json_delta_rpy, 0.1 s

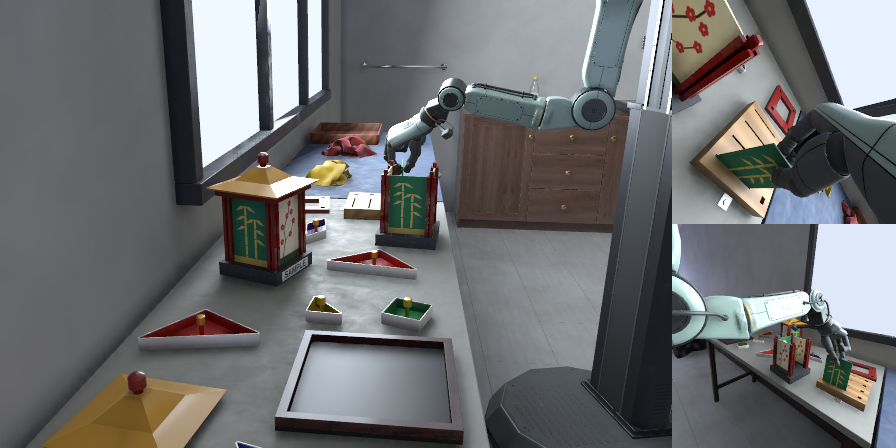R 518 -255 142, -11 -42 -90, 97 -25 0, 4, tips 19 45 149, 30 68 150, 8 68 150, -13 48 79. Base. Camera 943 1405 515, -13 -94 -30, -99 14 0

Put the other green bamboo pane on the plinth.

{"arm": {"grip": 0.00, "thumb": {"thumb_x": 0.0, "thumb_y": 1.3, "thumb_z": 0.0}, "index": {"index_x": 0.0, "index_y": -1.3, "index_z": 0.1}, "middle": {"middle_x": 0.0, "middle_y": -0.9, "middle_z": 0.1}}}
